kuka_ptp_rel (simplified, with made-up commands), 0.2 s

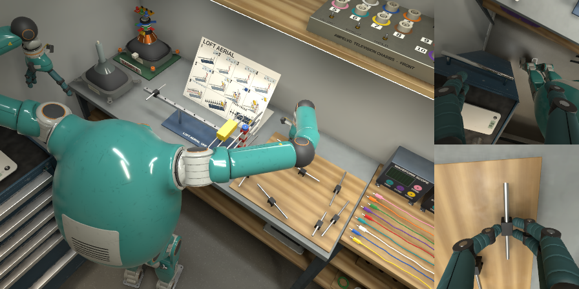R joints 66 80 -67 71 95 -74 26, 489 -522 42, 0 0 -100, 94 -34 0, 16, tips 0 -16 145, 12 18 146, -12 17 147. L joints 93 130 -51 135 -50 100 -55, 215 377 334, 0 0 -100, 0 -100 0, 126, tips 0 75 145, 12 -74 147, -12 -74 147. Torso joints 466. Base. Camera -491 -409 1186, 60 13 -78, 29 -96 6

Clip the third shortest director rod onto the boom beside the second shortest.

R: PTP_REL {A1 0.06, A2 0.11, A3 0.05, A4 0.12, A5 0.02, A6 -0.10, A7 0.04}
R: GRIP(0.5)
R: SET_thumb({thumb_x 0.0, thumb_y 3.0, thumb_z -2.2})
R: SET_index({index_x 0.0, index_y -2.6, index_z -1.1})
R: SET_middle({middle_x 0.0, middle_y -1.9, middle_z -1.0})
